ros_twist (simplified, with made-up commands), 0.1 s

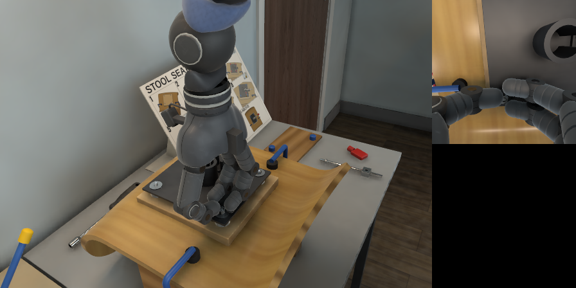R 497 -522 233, -1 0 -100, -85 -53 1, 0, tips 0 -13 159, 15 7 158, -15 12 161. Base. Camera 601 -107 625, -21 -81 -54, -95 29 -7

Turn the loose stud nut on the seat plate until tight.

twist: {linear: {x: -0.014, y: -0.004, z: 0.000}, angular: {x: -0.02, y: -0.01, z: -1.86}}
gripper: {position: 0.000}
thumb: {thumb_x: 0.000, thumb_y: 0.000, thumb_z: 0.000}
index: {index_x: 0.000, index_y: 0.000, index_z: 0.000}
middle: {middle_x: 0.000, middle_y: 0.000, middle_z: 0.000}
cmd_vel: {linear: {x: 0.000, y: 0.000}, angular: {z: 0.00}}
